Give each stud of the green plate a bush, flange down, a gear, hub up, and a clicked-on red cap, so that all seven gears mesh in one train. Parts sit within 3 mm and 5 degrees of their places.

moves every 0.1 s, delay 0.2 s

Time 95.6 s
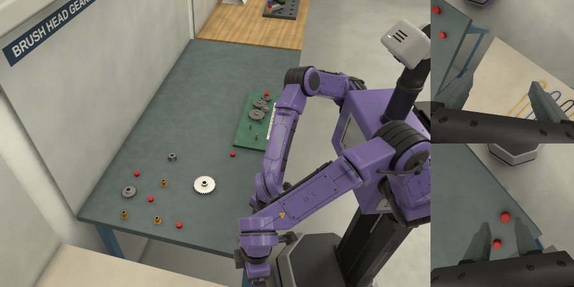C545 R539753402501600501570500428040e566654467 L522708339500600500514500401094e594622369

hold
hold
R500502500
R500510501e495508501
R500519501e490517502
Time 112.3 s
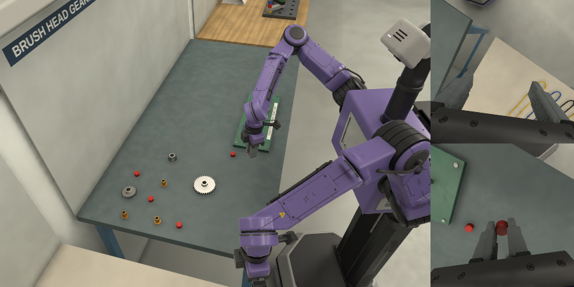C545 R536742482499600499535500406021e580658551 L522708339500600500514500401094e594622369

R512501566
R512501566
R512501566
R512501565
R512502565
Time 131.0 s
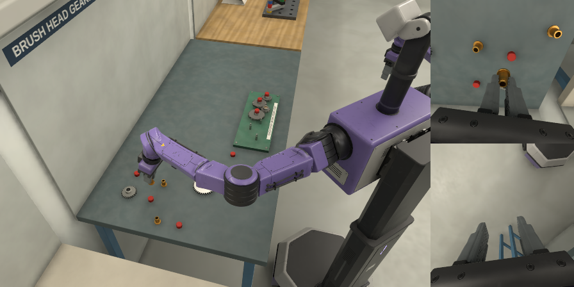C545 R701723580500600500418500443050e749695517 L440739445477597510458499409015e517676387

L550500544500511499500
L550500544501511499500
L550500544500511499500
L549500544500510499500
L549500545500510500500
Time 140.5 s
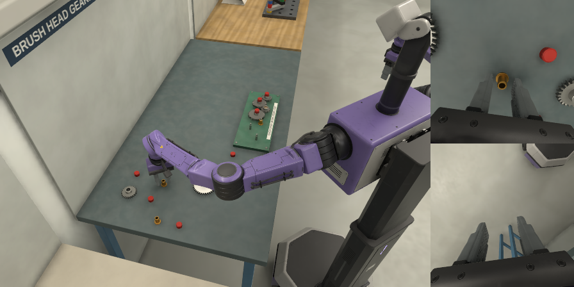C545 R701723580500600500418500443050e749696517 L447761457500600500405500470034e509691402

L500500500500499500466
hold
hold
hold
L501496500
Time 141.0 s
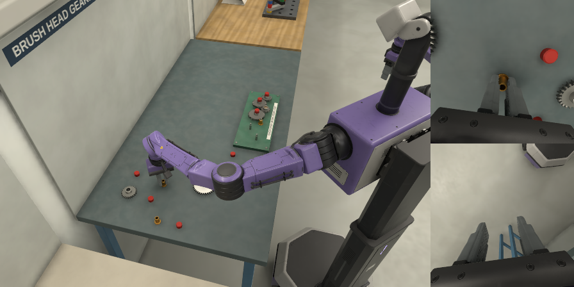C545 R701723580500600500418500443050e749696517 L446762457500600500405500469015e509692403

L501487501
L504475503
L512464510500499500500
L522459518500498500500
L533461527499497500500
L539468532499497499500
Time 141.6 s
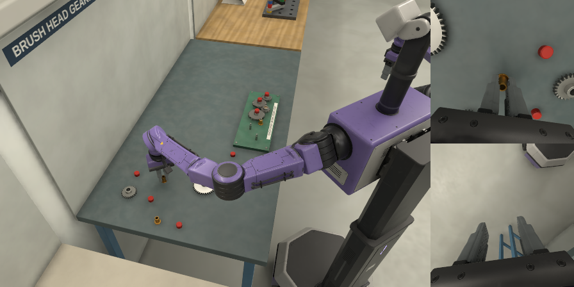C545 R701723580500600500418500443050e749696517 L449752459500600500405500469015e509688400

L544477536500496499500
L546485538500496499500
L548492540500495499500
L549496540500496499500
L549499541500496499500
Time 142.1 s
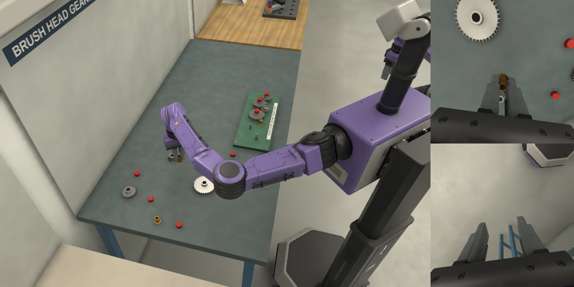C545 R701723580500600500418500443050e749696517 L467740474499600500407499463015e509688402

L549500540500496500500
L549500540500495500500e495513525
L549500540500495500500e495513530
L548500540500496499500
L548500540500496499500
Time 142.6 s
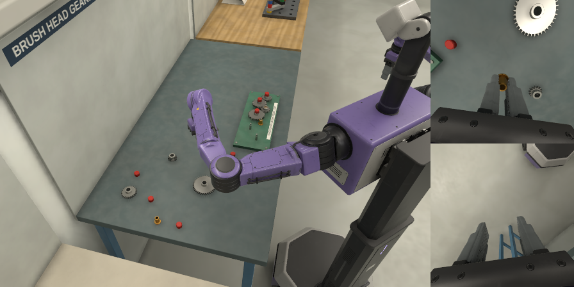C545 R701723580500600500418500443050e749696517 L490740493499600500410499457015e506692412

L548500540500496499500
L549500539501495500500e501510541
L548500539501495500500
L548500539501496500500
L548500540500496500500e508504548
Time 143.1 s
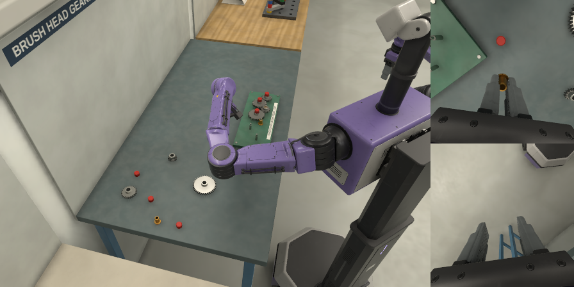C545 R701723580500600500418500443050e749696517 L509740509500600499413500451015e505695426

L548502540500496500500e511505548
L546507538500496500500e513506544
L540512532501496500500e514507537
L527518522
L514519511
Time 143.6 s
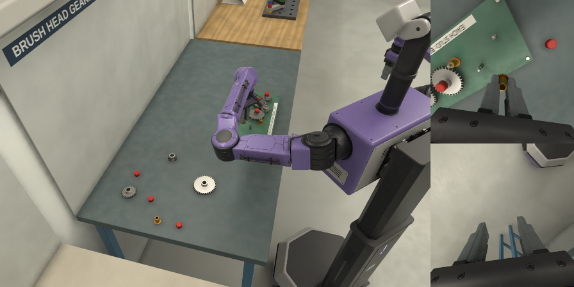C545 R701723581500600500418500443050e749696517 L533741529500600499417499444015e511698451

L504514504
hold
hold
hold
L500501499
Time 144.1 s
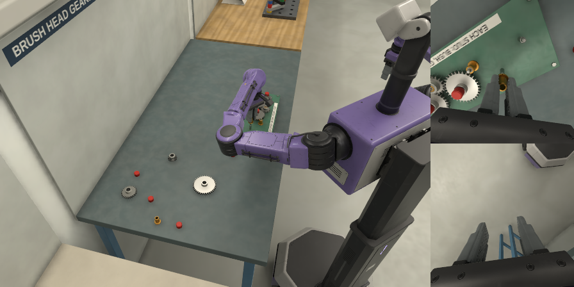C545 R701723580500600500418500443050e750696517 L539747534500600500418500443015e513701454

L501503499
L501505499
L500506500
L500506500
L500506500
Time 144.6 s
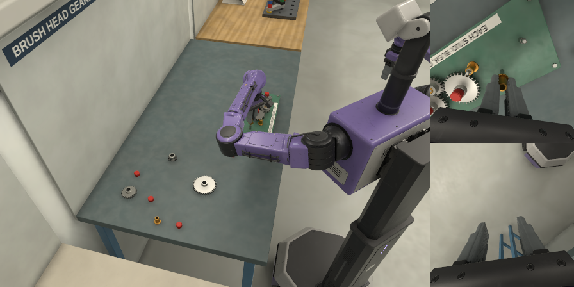C545 R701723580500600500418500443050e750696517 L539749533500600500418500443015e513701454

L500507500
L500507500
L500507499
L500506499e501507498
L500506499
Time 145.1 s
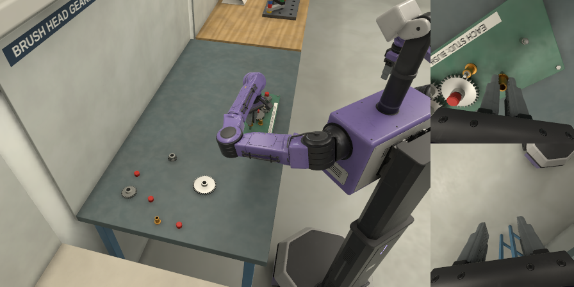C545 R701723580500600500418500443050e750696517 L539751534500600500418500443015e513702454

L500507500
L500507500
L500507500
L500506499
L500506499
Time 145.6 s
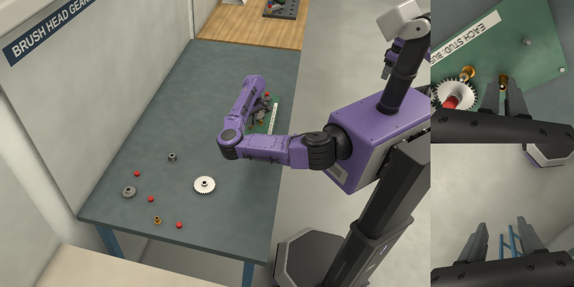C545 R701723580500600500418500443050e749696517 L539755534500600500418500443015e514705454

L500506499
L500507500
hold
hold
hold
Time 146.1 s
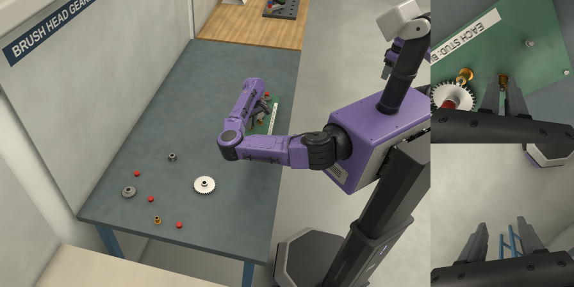C545 R701723580500600500418500443050e749696517 L539758534500600500418500443015e514706454

L500500499500500500519
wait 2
L500500500
L500498500
L500489500
L498478498e497491499
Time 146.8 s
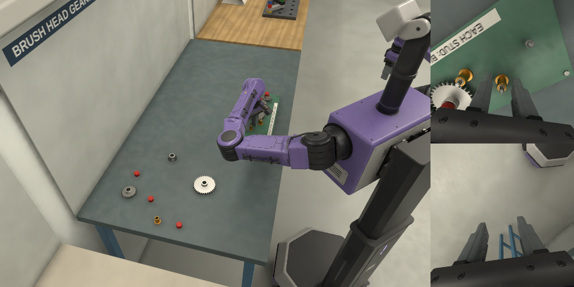C545 R701723580500600500418500443050e749696517 L539758533500600500418500443034e514706453

L490469487e491487488
L479469474e486485474
L469477460e483486458
L463487453e484487448
L460495449e488491444
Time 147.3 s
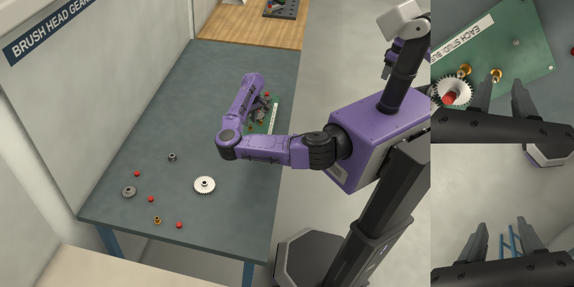C545 R701723581500600500418500443050e749696517 L534747528500600500418500443034e509700445

L459499449e492491442
L459500449e496489442
L459500448e500485443
L459500448e504483445
L459500448
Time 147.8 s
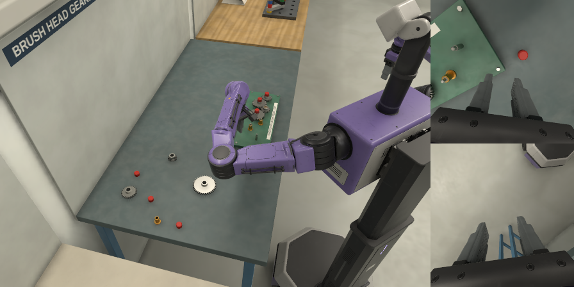C545 R701723580500600500418500443050e749696517 L516745505500600501418500443034e506695419

L459501448
L460500449
L460500449499499500500
L460499449
L459500449
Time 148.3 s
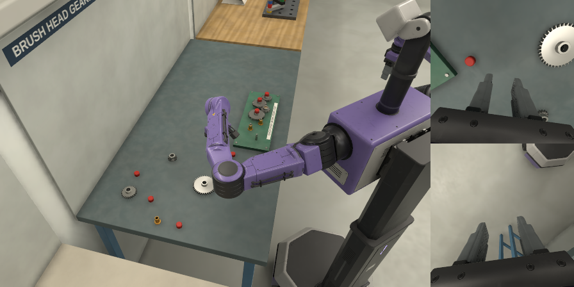C545 R701723580500600500418500443050e749695517 L498745481500600500418500443034e511685396

L459500449500500500500
L459500449
L460500449
L460500449
L460500449e512490486
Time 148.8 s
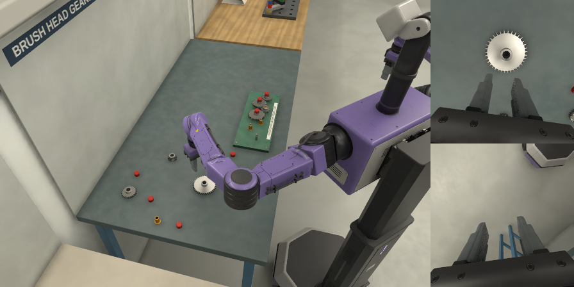C545 R701723580500600500418500443050e749695517 L479745458500600500418500443034e519678383

L459500449e509493490
L460500449e506494494
L460502449
L460504450
L462511452
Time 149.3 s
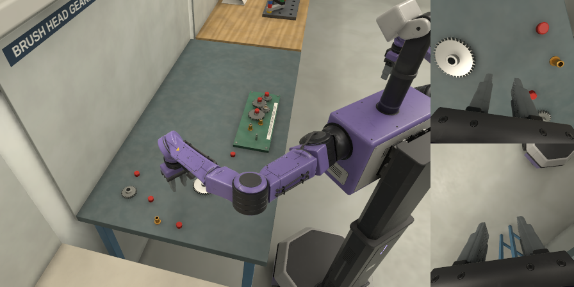C545 R701723580500600500418500443050e750696517 L461745434501600500418501443034e522675379

L466518457
L475524469
L485524482
L494516494
L499507499
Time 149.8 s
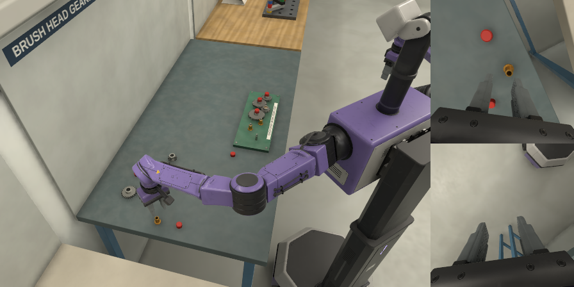C545 R701723580500600500418500443050e750696517 L446751416501600500418501443034e520678381

hold
hold
hold
L500507501
L500513501
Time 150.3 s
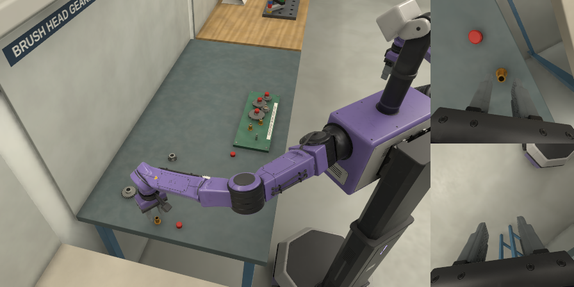C545 R701723580500600500418500443050e750696517 L445755414500600500418500443034e520679382

L501518500
L501517499
L501511500
hold
hold
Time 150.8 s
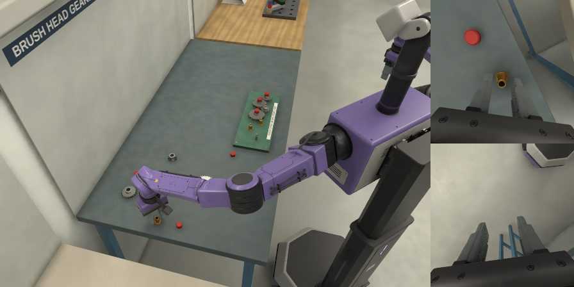C545 R701723580500600500418500443050e750696517 L445761414500600500418500443034e519680383

L500500500500500500466
hold
hold
hold
L500498500
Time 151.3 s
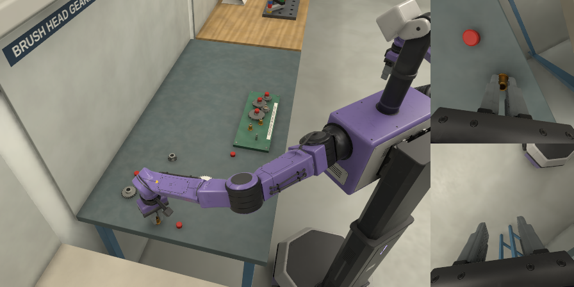C545 R701723580500600500418500443050e750696517 L445762414500600500418500443015e518680383

L501488501
L503476503
L511463511500501500500
L521457521500503500500
L532459532500504500500
L539467539500505500500
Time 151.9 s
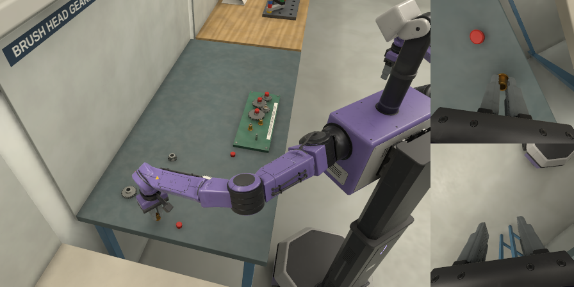C545 R701723580500600500418500443050e749696517 L447752417500600500418500443015e522677380

L543477544500505499500e508488494
L545485546500506499500e503491499
L546493547500506499500
L547497548500506499500
L548500549501506499500
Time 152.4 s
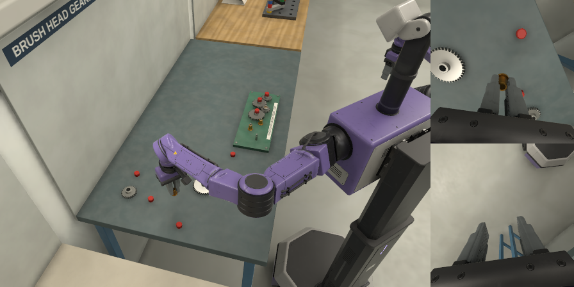C545 R701723580500600500418500443050e749696517 L465740435499600499413499450015e525673377

L548500549501506499500
L548500548500506499500
L547501548500506499500
L547501548500506499500
L547501548500506499500
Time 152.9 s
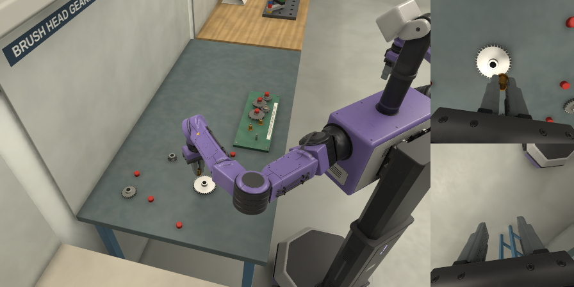C545 R701723580500600500418500443050e749696517 L487739457499600500409499458015e520676382

L547500548500506499500
L547500548501505500500
L546499548501505500500
L547500547501506500500
L547500547500506500500
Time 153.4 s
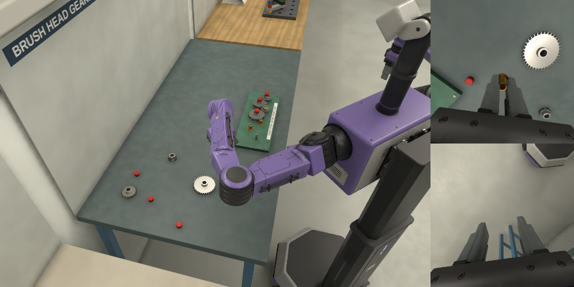C545 R701723580500600500418500443050e749696517 L508740479500600500406500467015e511686397

L547500547500506500500e489527558
L546500548500506500500e494526563
L546501547500506499500e499522562
L545505546501506500500e504518561
L542510542501505500500e508516555
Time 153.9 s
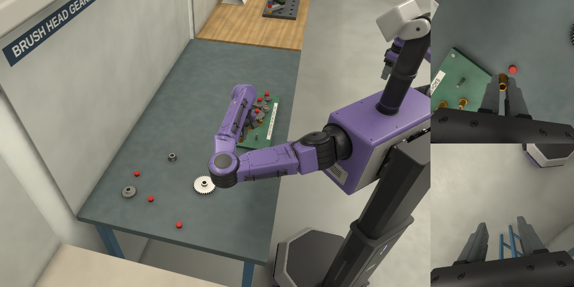C545 R701723580500600500418500443050e749696517 L529740501500600499403499476015e506697424

L531517530501504500500
L518520518
L507516507
hold
hold
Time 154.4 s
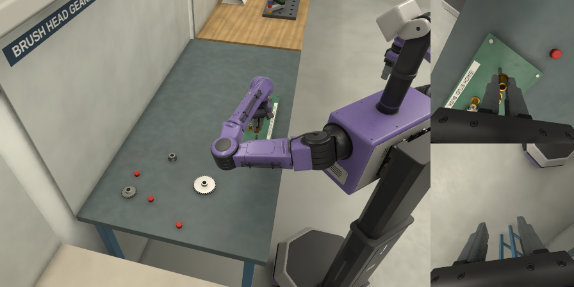C545 R701723581500600500418500443050e749696517 L544746516500600499402499482015e509703441

hold
hold
hold
L499502500
L499505500
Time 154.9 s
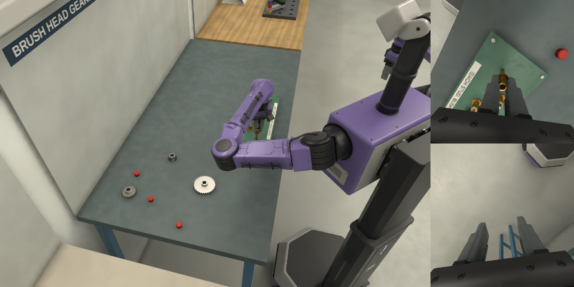C545 R701723581500600500418500443050e749696517 L544747516500600500402500482015e509704441

L500507500
L501507500
L500506500
L500506500
L500506499
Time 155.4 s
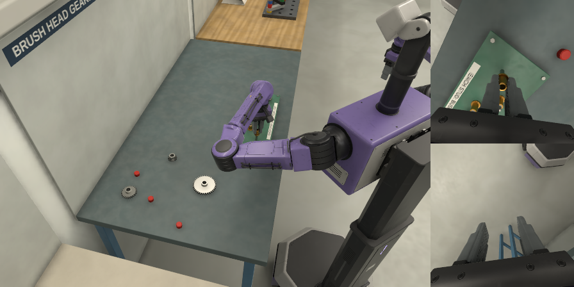C545 R701723580500600500418500443050e749696517 L544749516500600500402500482015e509705440

L500507499
L500507500e502507499
L500507500
L500506500
L500507500
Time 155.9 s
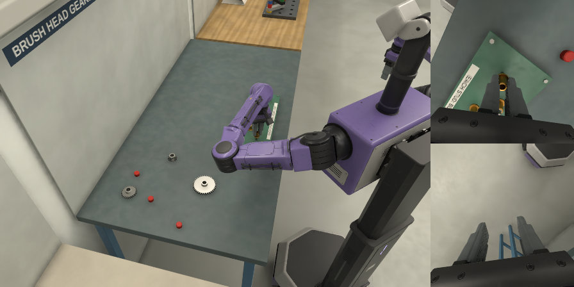C545 R701723580500600500418500443050e749696517 L544753516500600500402500482015e510707440

L500507500
L500507500
L500506500
L500506500
L500506500
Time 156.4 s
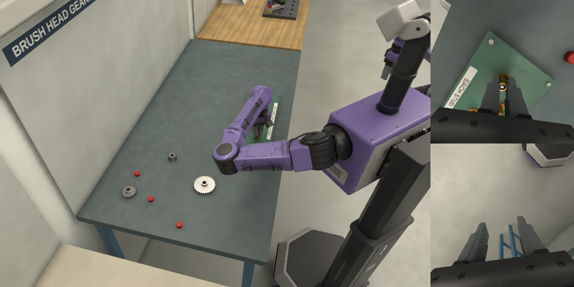C545 R701723580500600500418500443050e749696517 L544756516500600500402500482015e510708440

L500505500
hold
hold
L500501500500500500519
hold
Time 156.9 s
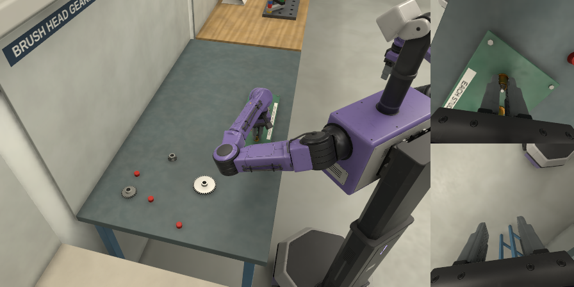C545 R701723580500600500418500443050e749696517 L544758516500600500402500482015e510709439

hold
hold
L500496500
L500486500
L495475498e496490498
L479468494e493485489
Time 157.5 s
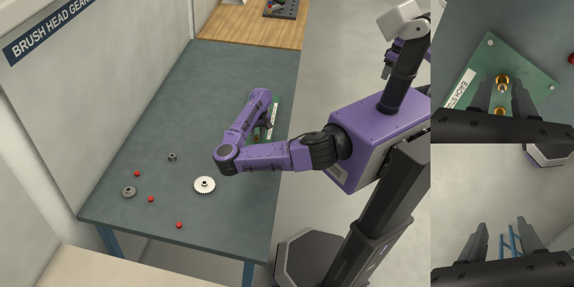C545 R701723580500600500418500443050e749696517 L544757516500600500402500482034e510708440

L461470490500500500510e492484480
L446479486e492485472
L439490484e494488470
L436497483e496492470
L435499484e498493474
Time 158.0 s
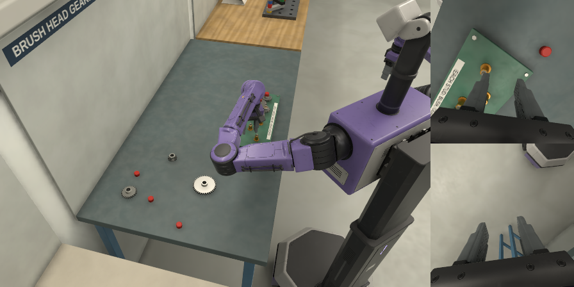C545 R701723580500600500418500443050e749696517 L530745512500600500402500482044e507702431

L436500483e499494478
L436500483e499491481
L436501483e499490485
L435500484
L435500484
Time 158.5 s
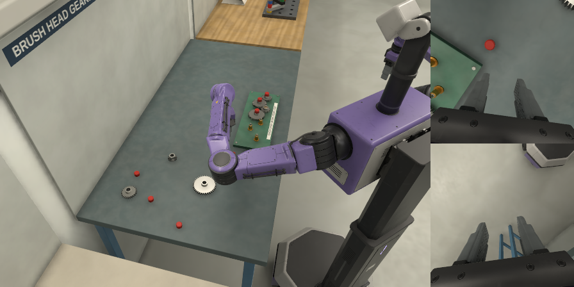C545 R701723580500600500418500443050e750696517 L501745504500600500402500482044e506698421

L435500483
L436502484
L437506484
L440513485
L447519486
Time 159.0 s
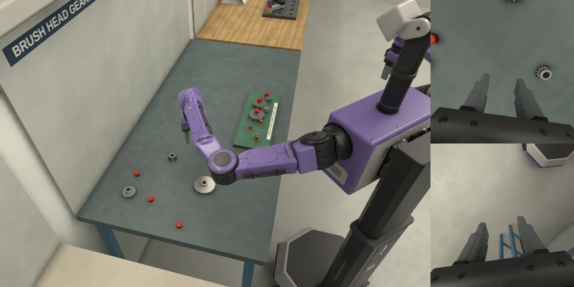C545 R701723580500600500418500443050e750695517 L471746497501600500402501482044e506696421

L464524491
L480523496
L492515499
hold
hold
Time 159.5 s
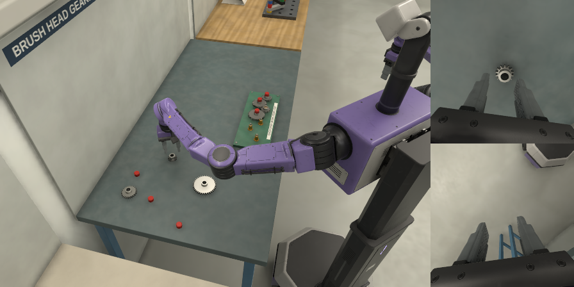C545 R701723580500600500418500443050e750695517 L452754492501600500402501482044e506698428

hold
hold
L500508500
L500515500
L500520500
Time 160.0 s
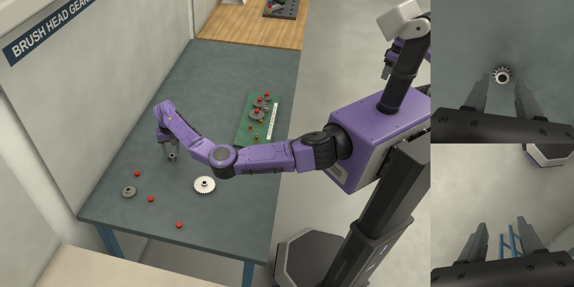C545 R701723580500600500418500443050e749695517 L452755492500600500402500482044e506698428

L499518500
L499513500
Le501506502
hold
L501499500500500500460
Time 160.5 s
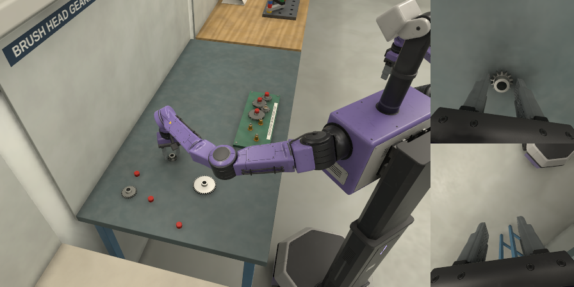C545 R701723580500600500418500443050e749695517 L452762492500600500402500482044e507700429

L500499500500500500460
L500500500500500500462
L500500500
L500498500
L501489500
